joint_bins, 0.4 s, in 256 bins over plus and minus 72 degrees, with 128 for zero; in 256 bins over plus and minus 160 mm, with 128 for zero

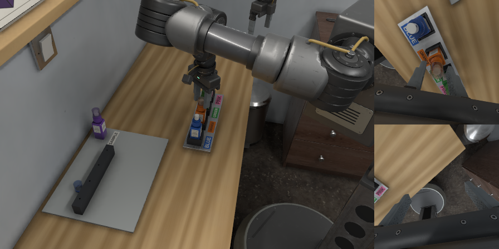R joints 107 33 -112 99 -76 12 155, 541 -265 204, 0 0 -100, 0 -100 0, 110. L joints 99 23 -114 113 -68 -1 78, 466 170 123, 1 0 -100, 98 -18 1, 41. Torso joints 768. Base. Camera -69 847 815, 48 -55 -68, -73 -68 3

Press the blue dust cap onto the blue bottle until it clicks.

128 128 128 128 128 128 128 255 133 129 131 131 125 133 131 94 128 128 128 128
